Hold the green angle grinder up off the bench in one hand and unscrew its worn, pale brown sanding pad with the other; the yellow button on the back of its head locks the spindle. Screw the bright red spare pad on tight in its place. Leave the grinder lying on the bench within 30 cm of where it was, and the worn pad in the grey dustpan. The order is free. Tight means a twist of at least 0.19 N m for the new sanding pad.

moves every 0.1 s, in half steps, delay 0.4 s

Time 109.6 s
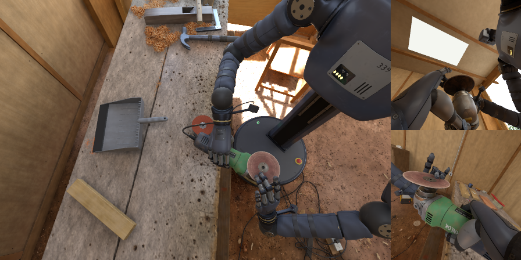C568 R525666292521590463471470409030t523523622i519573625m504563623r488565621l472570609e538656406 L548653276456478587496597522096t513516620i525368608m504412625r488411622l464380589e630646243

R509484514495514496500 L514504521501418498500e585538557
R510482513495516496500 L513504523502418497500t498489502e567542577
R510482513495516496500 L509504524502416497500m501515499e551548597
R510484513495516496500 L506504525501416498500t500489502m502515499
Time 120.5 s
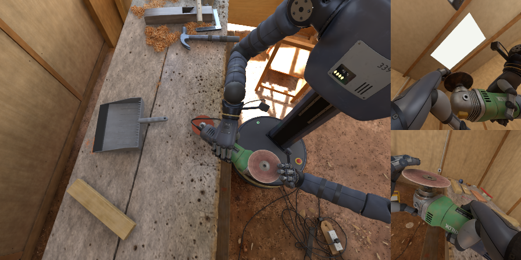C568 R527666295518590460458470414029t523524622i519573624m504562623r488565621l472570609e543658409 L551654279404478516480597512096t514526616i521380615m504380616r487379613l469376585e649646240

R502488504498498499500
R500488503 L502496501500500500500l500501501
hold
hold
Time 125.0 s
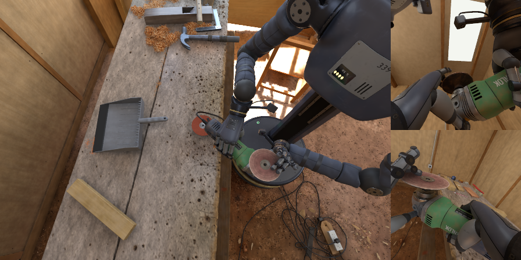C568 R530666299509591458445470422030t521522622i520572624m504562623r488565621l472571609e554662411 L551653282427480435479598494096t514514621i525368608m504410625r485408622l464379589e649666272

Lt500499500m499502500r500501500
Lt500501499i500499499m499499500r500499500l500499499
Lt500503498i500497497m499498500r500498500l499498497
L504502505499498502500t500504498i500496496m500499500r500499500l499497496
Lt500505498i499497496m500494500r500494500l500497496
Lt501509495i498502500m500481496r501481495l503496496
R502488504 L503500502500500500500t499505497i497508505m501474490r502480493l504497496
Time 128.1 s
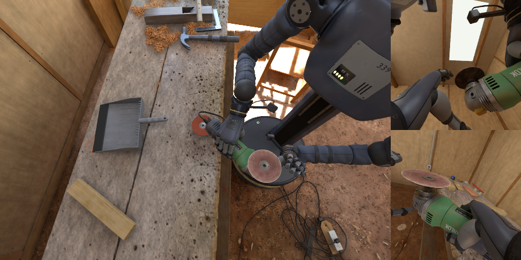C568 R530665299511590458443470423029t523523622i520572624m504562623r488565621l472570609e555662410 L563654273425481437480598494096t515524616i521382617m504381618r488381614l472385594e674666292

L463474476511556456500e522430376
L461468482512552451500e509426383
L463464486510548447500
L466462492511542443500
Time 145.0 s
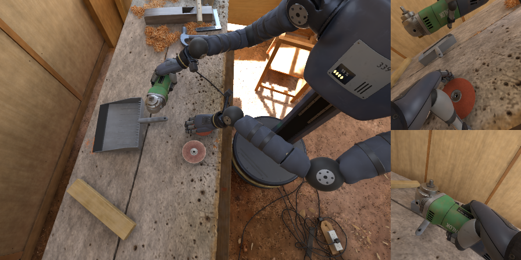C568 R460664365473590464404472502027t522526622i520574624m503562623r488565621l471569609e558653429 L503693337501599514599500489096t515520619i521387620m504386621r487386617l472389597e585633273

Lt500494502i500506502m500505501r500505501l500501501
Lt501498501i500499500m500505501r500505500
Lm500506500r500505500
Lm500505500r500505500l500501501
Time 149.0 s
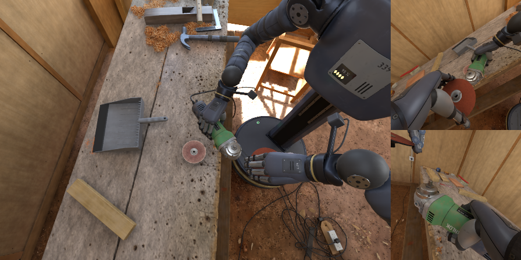C568 R519670314505591458434472430027t520526622i520574624m503562623r488565621l471570609e558657422 L548635281502599514599499490096t514510624i521394624m503399626r487402621l472403606e631605219

R517484488e497506485
R506486499498498499500
hold
R500490503
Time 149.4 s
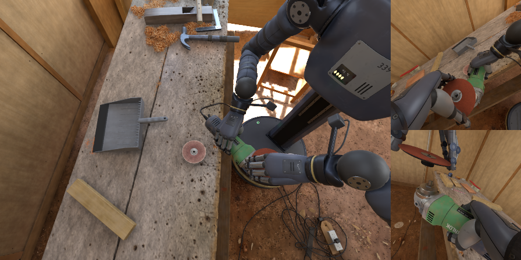C568 R531668302509591459441472425027t520526622i520574624m503562623r488565621l471570609e559662412 L548635280503599514599499490096t515510624i521394624m503399626r487402621l472403606e631605219

hold
hold
Rt501546476m501493496
Lt500479504m502507501
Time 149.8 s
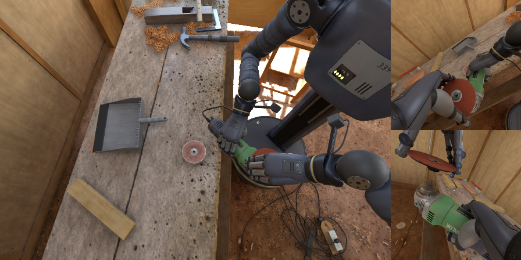C568 R532667301509591459441472425027t521526622i520574624m503562623r488565621l471570609e559663411 L548635281503599514599499490096t515510624i521394624m503399626r487402621l472403606e631605219

hold
hold
L502502504503498500500
L502504507506498499500
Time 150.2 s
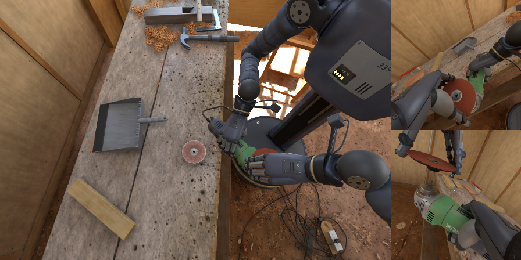C568 R532667301509591459441472425027t521526621i520574624m503562623r488565621l471570609e559663411 L548635280503599514599499490096t515510624i521394624m503399626r487402621l472403606e631605219

L504506508508500499500
L504508508510500497500
L502510507510500497500
L504512505508500499500
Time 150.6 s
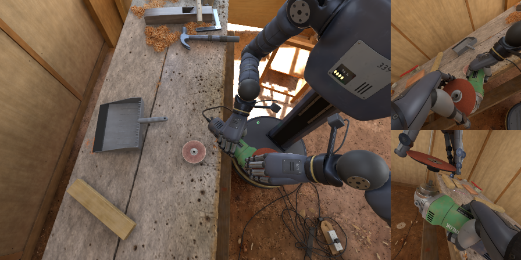C568 R532667301509591459441472424027t521526622i520574624m503562623r488565621l471570609e559663411 L548636281503599515600498491096t515511624i522395624m504399626r487402621l472403606e631606219

L504512505506500499500
L503508502
L503504502
hold
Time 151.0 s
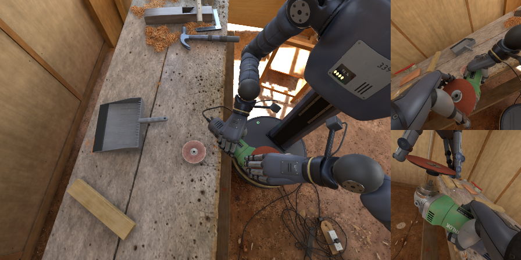C568 R532667301509591459441472424027t521526621i520574624m503562623r488565621l471570609e559663411 L549637282505598521600497491096t515511624i522395624m504399626r487402621l472403606e632608219

hold
hold
L502500501
Rt502546476l500497500 L502504501
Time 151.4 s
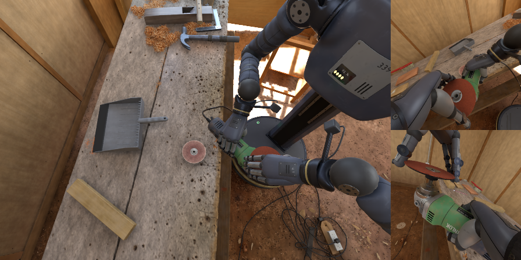C568 R532667301509591459441472425027t521526621i520574624m503562623r488565621l471570609e559663411 L549640283505597524600497491096t515511624i522395624m504399626r487402621l472403606e633609220

L502506501
L503506500
L503508500
L503508502
L503506502
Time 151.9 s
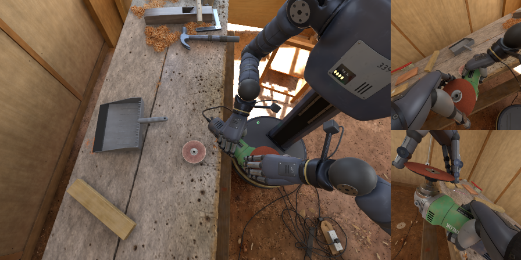C568 R532667301509591459441472424027t522526621i520574624m503562623r488565621l471570609e559663411 L549641283505597524600497490096t515511624i522395624m504399626r487402621l472403606e633610220

L503506502i498512503m500507500r500502500
L502506501
L502506501
L502504501t501478504i499511503m501506500r500499500
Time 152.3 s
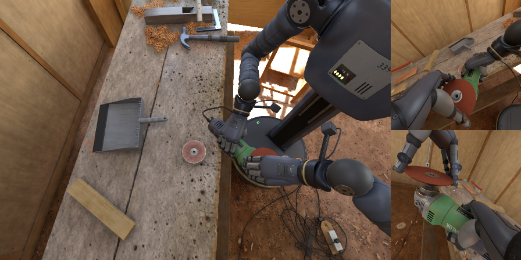C568 R532667301509591459441472424027t522526622i520574624m503562623r488565621l471570609e559663411 L549642283505597524600497491096t515510624i522395624m504399626r487402621l472403606e633611220

Ri500469490m501493497l501499500
L504502501
hold
Rl501496500 L503502502t501477504m501505500r500501500
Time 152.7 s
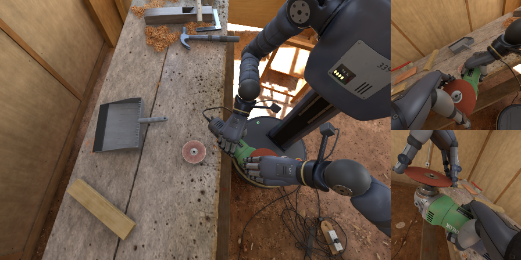C568 R532668301509591459441472424027t521526622i520574624m503562622r488565621l471570609e559663412 L549644283505597524599497491096t515511623i521395624m504400626r487403621l472403606e633611220

L503502502500506500500
L503502502500518500500
L503502502500528500500
L503502502500534500500
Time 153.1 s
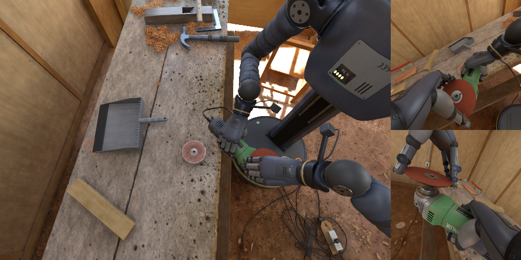C568 R532668301509591459441472424027t521526622i520574624m504562623r488565621l472570609e559663411 L549644283505597524600497491096t515511623i521396625m504400626r487402621l472403606e634611220

L503502502500536500500
L503502502500534500500
L503502502500530500500
L503500502500524500500
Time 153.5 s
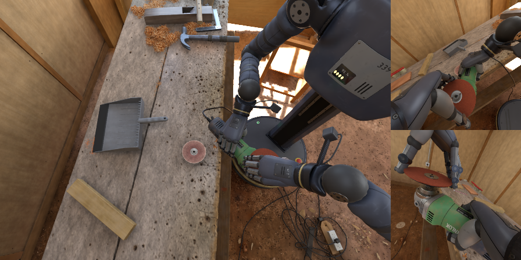C568 R532668301509591459441471424027t522526622i520574624m504562623r488565621l472569609e559663412 L549644283509597523596497473096t515511623i521395625m504400626r487403621l472403606e633611220

L503500502500516500500
hold
hold
L502498501
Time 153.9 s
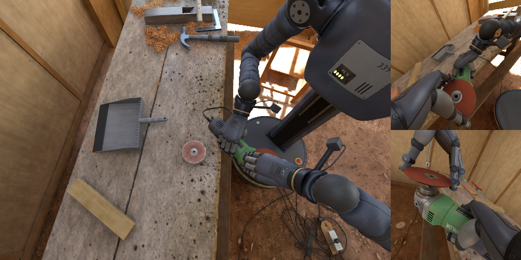C568 R532668301509591459441471424027t522526622i520574624m504562623r488565621l472569609e559663412 L549644283514597521589497454096t515511623i521395625m504400626r487403621l472403606e631611220

hold
hold
hold
Rt501545477m501494497l500498500 Lt500481504i499508503r500499500
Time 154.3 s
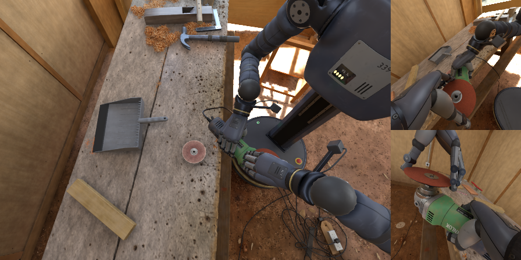C568 R532668301509591459441471424027t522526622i520574624m504562623r488565621l472569609e559663411 L549644283515597520587497450096t515511623i521395625m504400626r487403621l472403606e630611221

Rt500541481i500472492m501495497 Lt500492502i500503501m500502500l500499500
Rt499538484i500474493m501496498 Lt500501500i500499500m500499500
Rt499536485i501475494m501497498 L503500502t500502499i500498499m500498500r500498500l500498499
Rt499535486i501476494l501499500 Lt500503498i500497499m500497500r500497500l500497499
Rt499534487i501477494 Lt500504497i500496498m500496500r500496500l500497498
Rt499533488i500477495 Lt500509495i500488493m500486494r500484495l501491495
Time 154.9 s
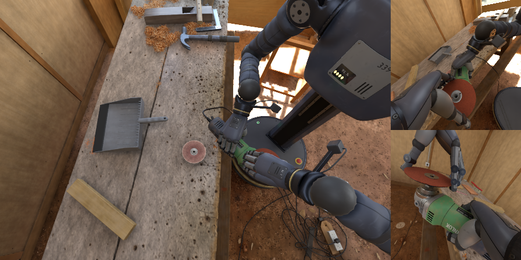C568 R532667301509591459441471424027t521526622i519574624m504562623r488565621l472570609e559663411 L549644283515597520586497450096t515511623i521395624m504399626r487402621l472403606e630611221

Ri500478495m500497499r500501500l500498500 Lt497512494i500482488m500484492r500484494l500485490
Rt499532489 Lt499509495i500482487r500485493
Rm500498499 Li500494494r500492495
Rr500498500 Lt502501499i500502501l499495495
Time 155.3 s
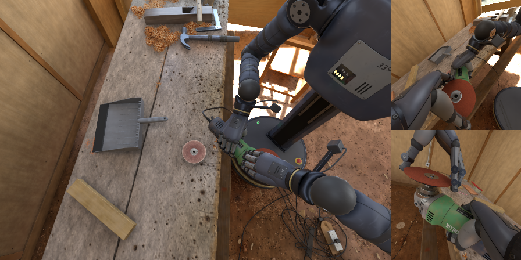C568 R532667301509591459441472424028t521526622i520574624m504562623r488565621l473570609e559663411 L549644283515597520586497450096t515515621i521392623m503395626r487399621l472401605e630611221

Li500505504m501500499
hold
Rr500503501
hold
